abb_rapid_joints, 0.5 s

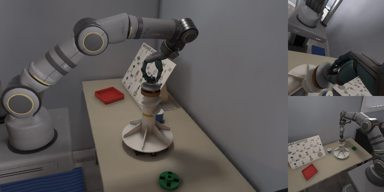R joints 3 43 9 53 21 110 -130, 487 74 308, 0 0 -100, -74 68 0, 28, tips 14 18 104, 18 59 106, 4 59 106. Torso joints 499. Base. Camera 193 -678 657, 30 83 -47, 95 -31 5
MoveAbsJ [3.5,42.5,9.3,52.9,21.3,110.0,-129.7], vmax, fine, tool0;
g_MoveTo 27.8;
Set_thumb [13.5,18.2,104.4];
Set_index [18.4,58.6,105.6];
Set_middle [3.8,58.7,105.5];
Set_torso [499.2];
Set_base [0.0,0.0,0.0];

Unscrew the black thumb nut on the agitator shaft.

MoveAbsJ [5.8,11.5,2.4,98.1,38.5,59.8,-82.7], vmax, fine, tool0;
g_MoveTo 34.5;
Set_thumb [12.5,16.2,104.4];
Set_index [17.7,63.5,105.6];
Set_middle [3.8,63.0,105.5];
Set_base [-0.2,0.1,0.0];
